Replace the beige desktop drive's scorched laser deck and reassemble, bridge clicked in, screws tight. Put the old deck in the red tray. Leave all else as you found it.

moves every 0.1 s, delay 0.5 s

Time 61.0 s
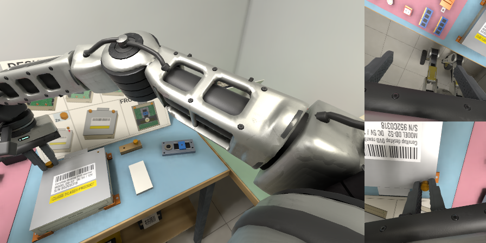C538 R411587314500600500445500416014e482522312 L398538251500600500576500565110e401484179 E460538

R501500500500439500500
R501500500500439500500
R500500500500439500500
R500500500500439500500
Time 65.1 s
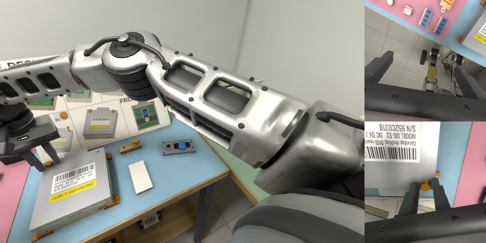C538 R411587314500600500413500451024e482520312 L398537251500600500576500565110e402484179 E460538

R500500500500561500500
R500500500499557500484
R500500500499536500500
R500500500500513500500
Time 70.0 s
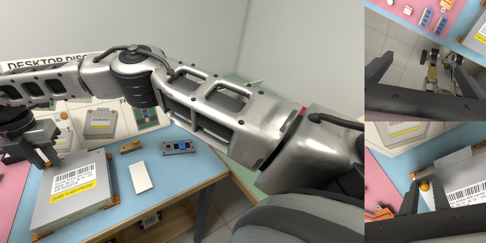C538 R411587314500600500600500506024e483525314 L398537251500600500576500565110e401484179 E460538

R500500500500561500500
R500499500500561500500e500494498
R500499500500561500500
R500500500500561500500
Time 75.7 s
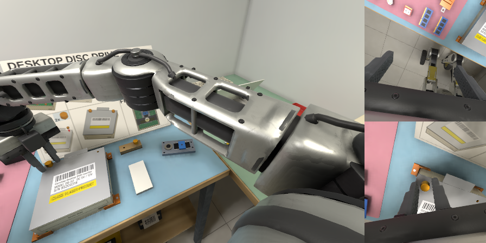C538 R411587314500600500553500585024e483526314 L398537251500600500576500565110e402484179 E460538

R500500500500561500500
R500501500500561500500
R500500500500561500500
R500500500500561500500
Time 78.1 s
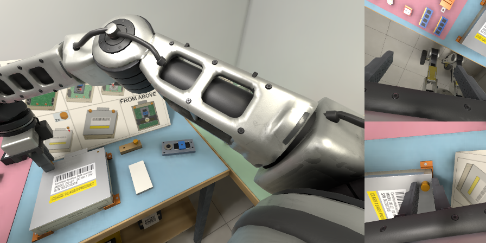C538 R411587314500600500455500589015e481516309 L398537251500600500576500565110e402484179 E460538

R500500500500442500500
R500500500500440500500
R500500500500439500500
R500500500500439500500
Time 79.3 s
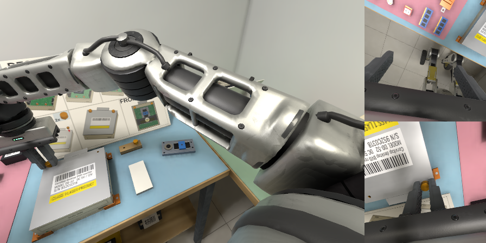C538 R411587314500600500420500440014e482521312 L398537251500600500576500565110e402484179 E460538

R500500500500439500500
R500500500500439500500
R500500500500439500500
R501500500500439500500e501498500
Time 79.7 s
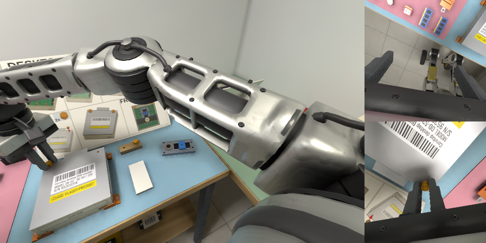C538 R411587314500600500497500400014e483523313 L398537251500600500576500565110e402484179 E460538

R500500500500439500500
R500500500500439500500
R500500500500439501500
R500500500500439501500
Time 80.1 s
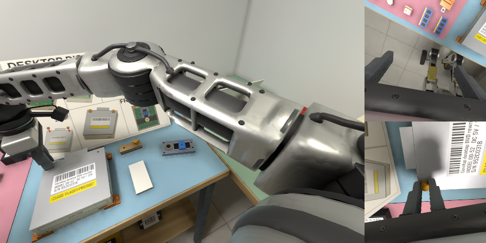C538 R411587314500600500576500435014e483525313 L398537251500600500576500565110e402484179 E460538

R500500500500439500500
R500500500500443500500
R500498500500464500500
R500496500500486500500
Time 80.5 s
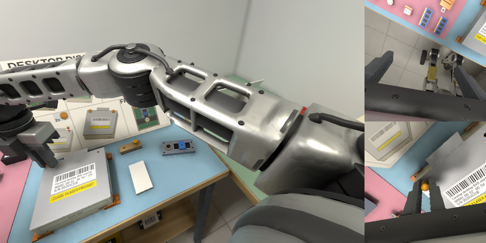C538 R411587314500600500598500519014e483525314 L398537251500600500576500565110e401484179 E460538

R500496500
hold
hold
hold
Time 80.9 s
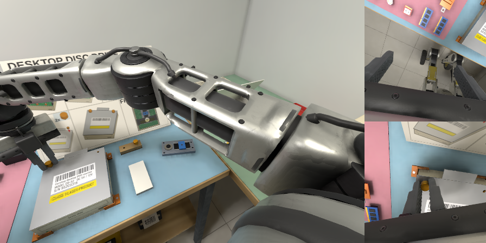C538 R411587314500600500552500586014e483526314 L398537251500600500576500565110e401484179 E460538

R503488502
R509478505
R525481514
R540491523
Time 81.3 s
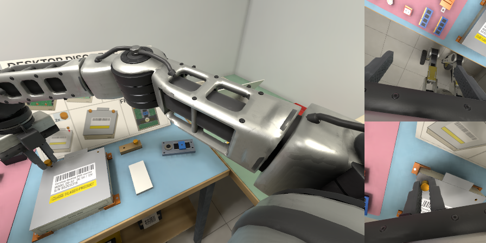C538 R411586314500600500547500588014e483526314 L398537251500600500576500565110e401484179 E460538

R549497529
R551499528
R551500528e551495527
R550502528e549495521
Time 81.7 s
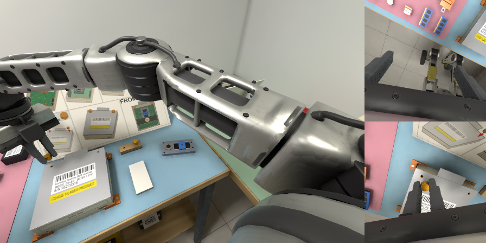C538 R416579317500600500547500588014e488522319 L398537252500600500576500565110e402484180 E460538

R543506524
R534511518
R520518511
R509523505
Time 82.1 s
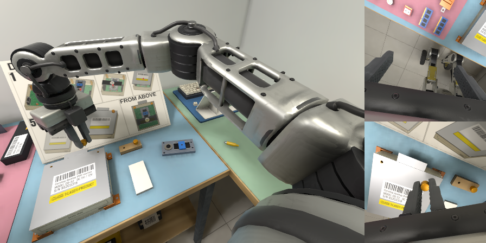C538 R437578329499600500547500588014e509519333 L398537251500600500576500565110e401484179 E460538

R502523502
R501519500
R500511500
hold
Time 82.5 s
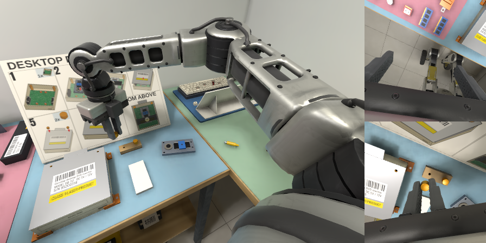C538 R451582337500600499547501588014e523520338 L398537252500600500576500565110e401484179 E460538

hold
R500500500
R500501500
R500504500
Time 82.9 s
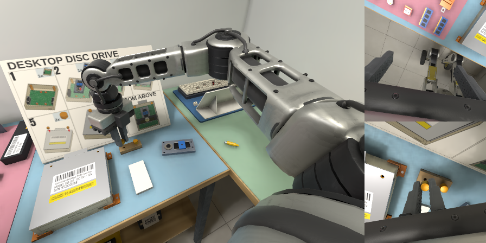C538 R452590337500600500547500588014e523524339 L398537251500600500576500565110e402484179 E460538

R500508500
R499509501501500500500
R499508501
hold
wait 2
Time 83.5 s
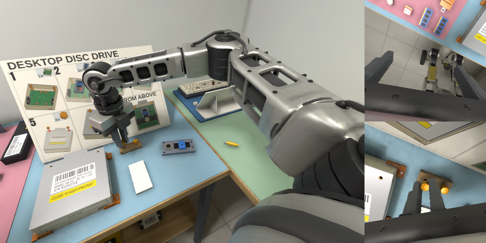C538 R452592337500600499547500588014e523525339 L398537251500600500576500565110e402484179 E460538

R500500500
hold
hold
hold
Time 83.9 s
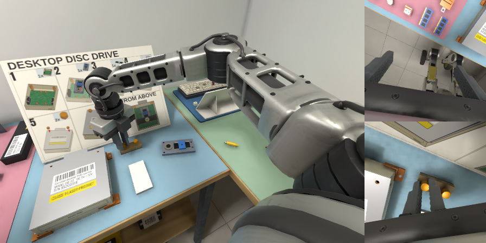C538 R452594337500600500547500588014e522526339 L398537251500600500576500565110e402484179 E460538

R500500500500500500512
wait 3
R500496500
R500485500
R497474498500503500509
R486466495500509500500
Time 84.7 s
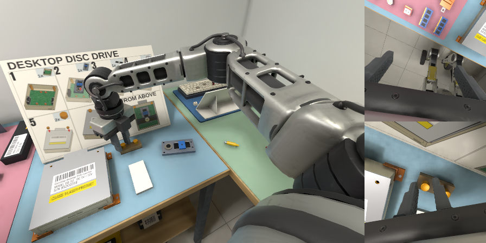C538 R452594337500600500547500588026e522526339 L398537251500600500576500565110e402484179 E460538

R473469491500515500523
R459482486500522500500
R451496483500527500518
R449501482500529500500
R456502484500526500505
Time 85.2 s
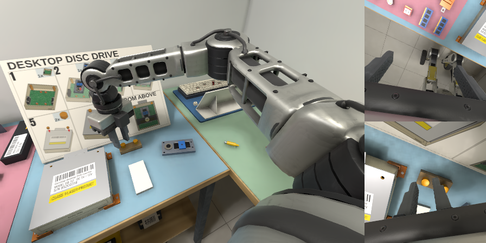C538 R451586337500600500550500587035e521522338 L398537252500600500576500565110e401484179 E460538

R469504489500518501500
R482505495500510501500
R493504499
hold
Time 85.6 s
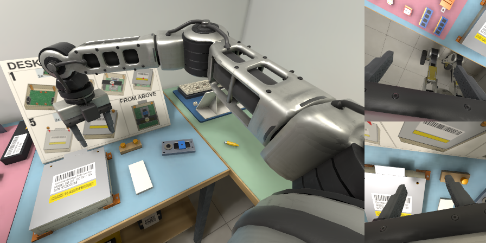C538 R433580331500600500576499565073e502520329 L398537251500600500576500565110e402484179 E460538

R500500500
hold
R500504500
R500514499
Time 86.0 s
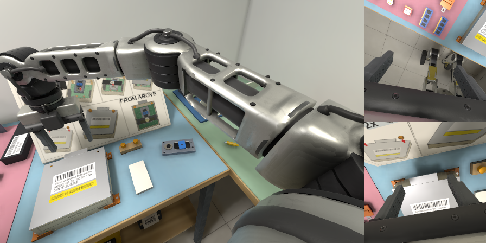C538 R421581327500600500589500545078e493522323 L398537251500600500576500565110e402484179 E460538

R500521499
R500521500
R500516500
R500508500
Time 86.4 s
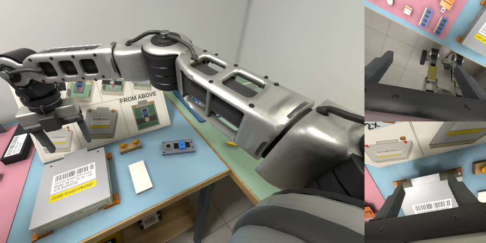C538 R421582326500600500589500546078e493523323 L398537252500600500576500565110e402484179 E460538

hold
hold
R500500500501500500460
R500500500501500500460
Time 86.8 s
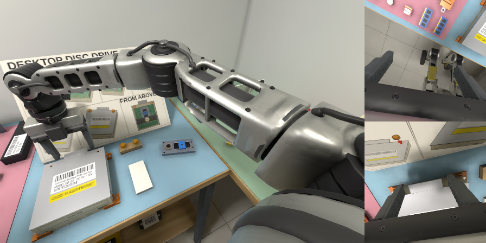C538 R421590326500600500589500546078e493527324 L398537251500600500576500565110e402484179 E460538

R500500500500500500460
R500500500500500500490
R500500500500500500490
R500500500500500500490
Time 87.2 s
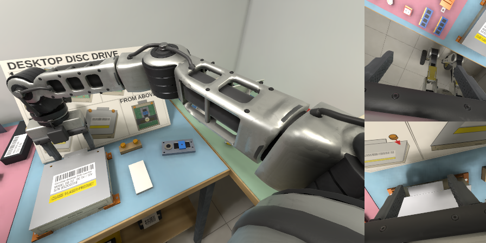C538 R421590326500600500589500546076e493527324 L398537251500600500576500565110e402484179 E460538

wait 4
R500494500
R501488500
R503479499
R509475499499499500500e509484505
R527480498499494500500e526482516
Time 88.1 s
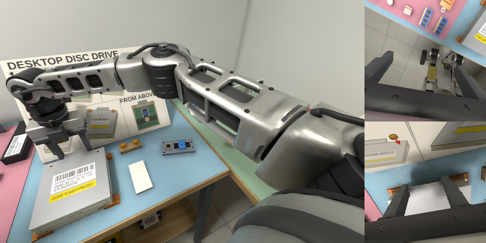C538 R421590326500600501589500546059e493527324 L398537251500600500576500565110e402484179 E460538

R547490496499488499500e544484525
R557496496499486499500e553491527
R559499495499486499500e555495523
R558500494499486499500e553495517
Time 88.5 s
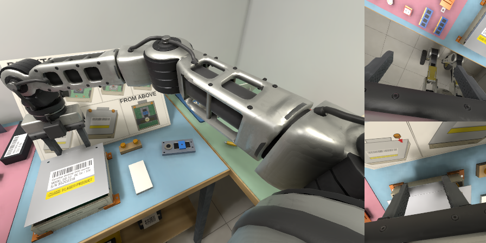C538 R423583326500600501589500546059e495522325 L398537251500600500576500565110e402484179 E460538

R555502495499487499500e549497512
R542508496499491499500e537503508
R527516498499494499500
R513523499
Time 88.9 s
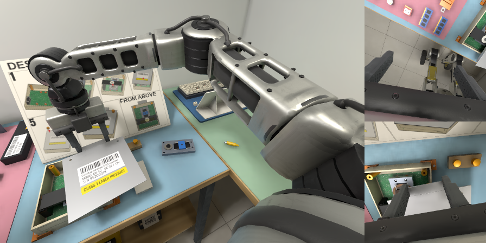C538 R445580325499600501579500562059e516518335 L398537251500600500576500565110e402484179 E460538

R505526500500499499500
R501524499
R501520499
R500513500
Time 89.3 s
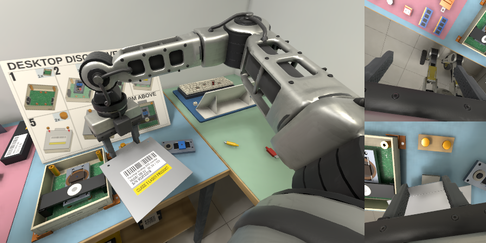C538 R463584323499600500569500573059e532518339 L398537251500600500576500565110e401484179 E460538

R500508500
R500506500
R500505500
R500503500
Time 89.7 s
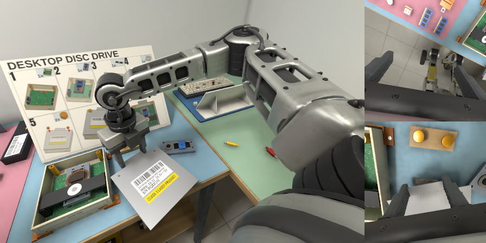C538 R464594323500600500568500573059e532523340 L398537251500600500576500565110e402484179 E460538

hold
hold
hold
R500500500500500500513
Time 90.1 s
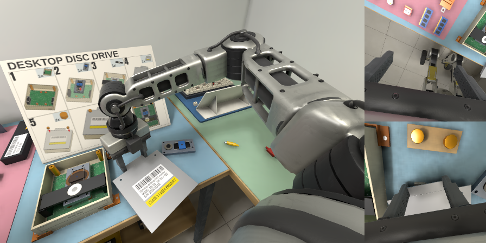C538 R464597323500600500568500573059e532525340 L398537251500600500576500565110e402484179 E460538

hold
hold
hold
R500493500
R500481500
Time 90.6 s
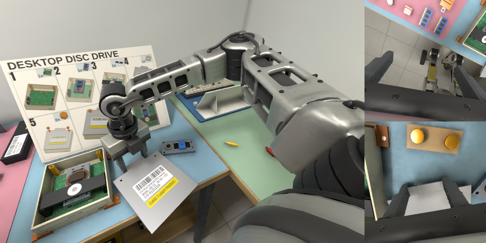C538 R464597323500600501568500573059e532525340 L398537251500600500576500565110e402484179 E460538

R498468498500502500500
R495459496500505500500
R490464491500516500495e491480495
R484480486500532500500e483484494
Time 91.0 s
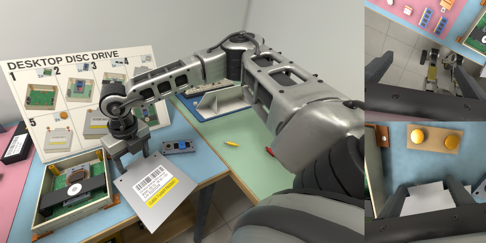C538 R464596323500600500568500573072e532525340 L398537251500600500576500565110e402484179 E460538

R479493482499544500493e475489493
R476499480499548500500
R476500479500548500496
R476500479500548500500
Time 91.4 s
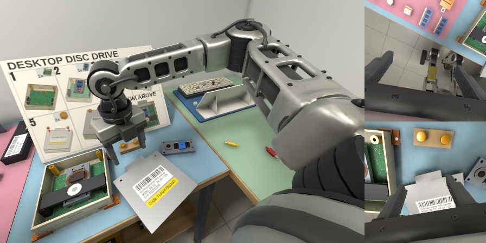C538 R462582321500600501576500565070e531517339 L398537252500600500576500565110e401484179 E460538

R475500479500549500496
R475500479500549500500e471491485
R476500479500549501496
R477500480500548501500
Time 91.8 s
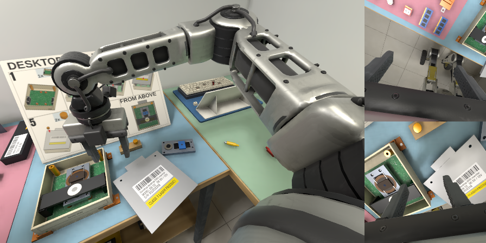C538 R452580313500600500600500504059e520514336 L398537252500600500576500565110e402484179 E460538

R481503484500540500500
R487506489500525500500
R493507494500512501500
R497504498
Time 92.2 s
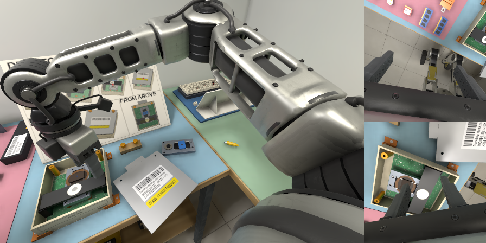C538 R442580304500600500578500437051e507510330 L398537252500600500576500565110e402484180 E460538

hold
hold
R499510500
R499519500
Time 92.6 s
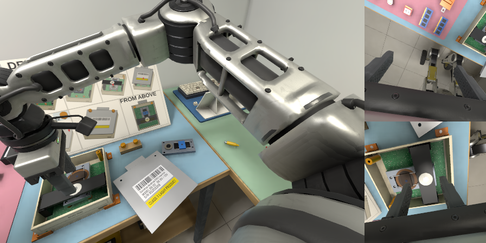C538 R436582299500600500546500411051e501510326 L398537252500600500576500565110e402484179 E460538

R499521499
R499516499
R500509500
hold
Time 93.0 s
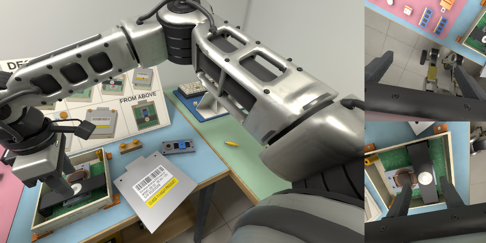C538 R435583299499600500546501411051e500511326 L398537252500600500576500565110e402484179 E460538

hold
R500500500500500500460
R500500500500500500460
R500500500500500500461
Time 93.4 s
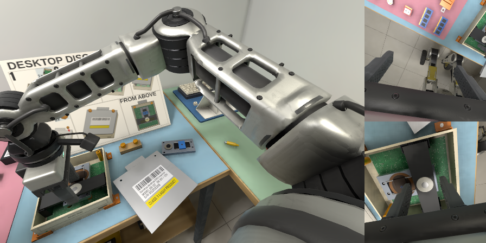C538 R435590298500600500546500411051e499515326 L398537251500600500576500565110e402484179 E460538

hold
hold
hold
R500499500
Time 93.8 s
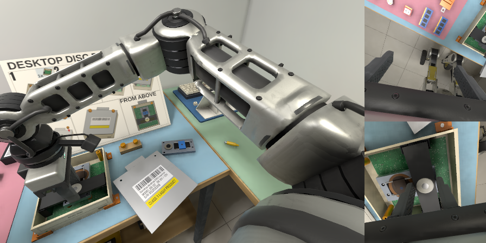C538 R435590298500600500546500411035e499515326 L398537251500600500576500565110e402484179 E460538

R500498500
R500497500
R500496500
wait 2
R500500500
hold
R500498500
R501488500
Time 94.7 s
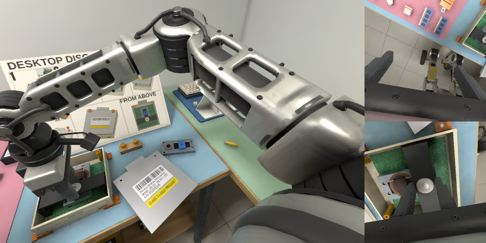C538 R435589298500600500546501411035e499514326 L398537251500600500576500565110e402484179 E460538

R505478502
R522479507e522484508
R540486512e537486516
R551494515e546490519
R553498516e549494517
R553500517
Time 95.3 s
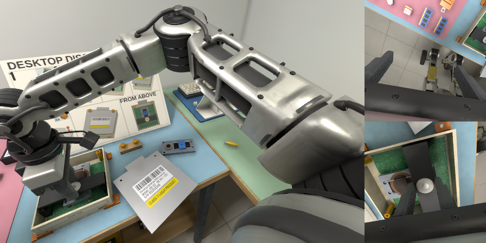C538 R436586298499600500546501411035e501512326 L398537251500600500576500565110e402484179 E460538

R552501517
R545505514
R535511511
R521517506
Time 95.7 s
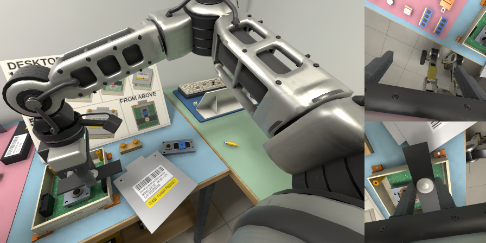C538 R452581304499600500546501411035e519507333 L398537251500600500576500565110e401484179 E460538

R510522503
R503522501500500499500
R500519500e494505502
R499513500
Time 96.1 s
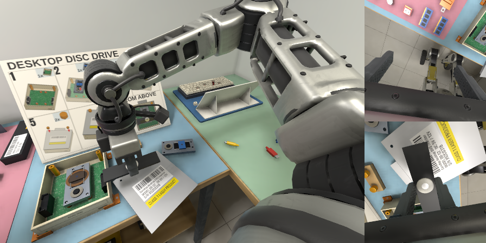C538 R472582310499600500546501411035e538509337 L398537251500600500576500565110e401484179 E460538

R500508500
R500505500
R500504500
hold
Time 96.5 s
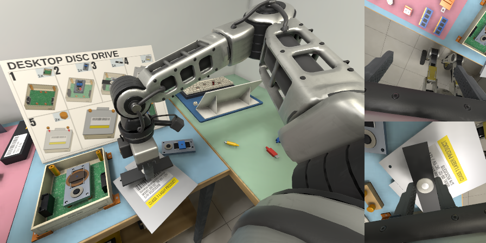C538 R477591311500600500546500411035e539513339 L398537251500600500576500565110e402484179 E460538

R500501500
hold
hold
R500500500500500500515
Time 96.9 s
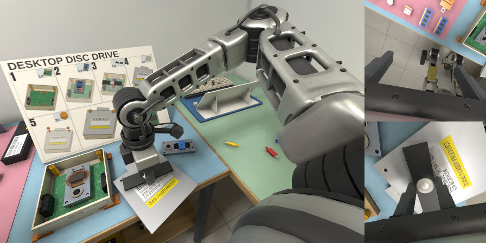C538 R476595311500600500546500411035e538514339 L398537251500600500576500565110e401484179 E460538

hold
hold
hold
R500494500
R500482500
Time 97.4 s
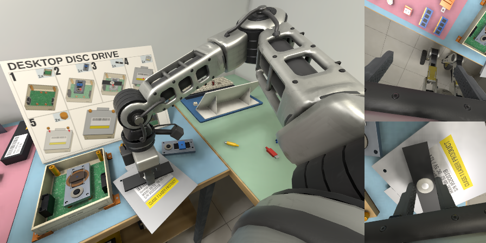C538 R476595311500600500546500411044e538514339 L398537251500600500576500565110e402484179 E460538

R495472499500505500503
R487467498500513500500
R475473497500524500505e481482493
R463487496500536500500e465486491
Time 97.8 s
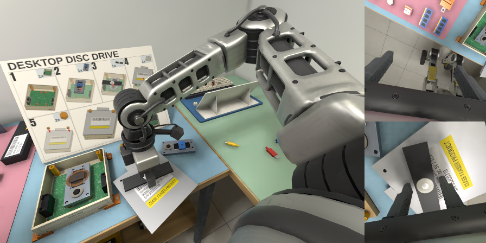C538 R476594311500600500546500411050e538514339 L398537251500600500576500565110e402484179 E460538

R456497495500544500505e456491490
R454500494500547500500e454493487
R454500494500547500506
R454500494500547500500
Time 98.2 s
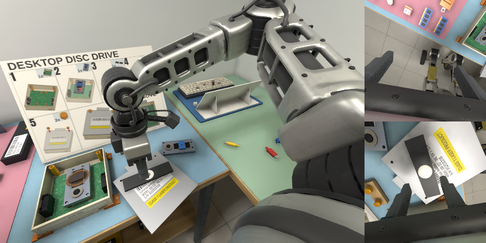C538 R471582311500600500528500404057e535508337 L398537251500600500576500565110e401484179 E460538

R455500494500547501505
R457501494500547501500
R466504496500537500500
R479509498500521500500
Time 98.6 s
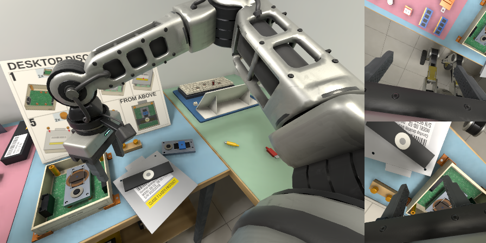C538 R452581308501600500463500407068e516505331 L398537252500600500576500565110e402484179 E460538

R490509499
hold
R499501500500500501500
hold
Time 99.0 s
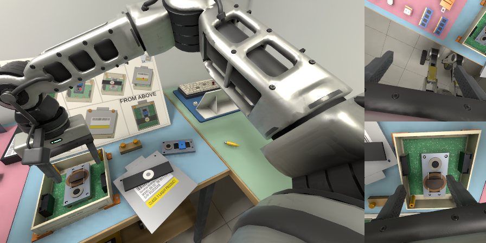C538 R434582306501600500414500448073e501506323 L398537252500600500576500565110e402484179 E460538

hold
R501507500
R501515501
R501520501
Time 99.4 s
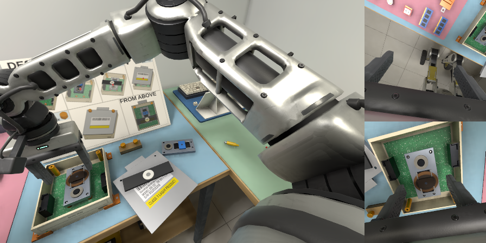C538 R431584305500600500411500454073e498507322 L398537252500600500576500565110e402484179 E460538

R500519500
R500516500
R500512500
R500507500
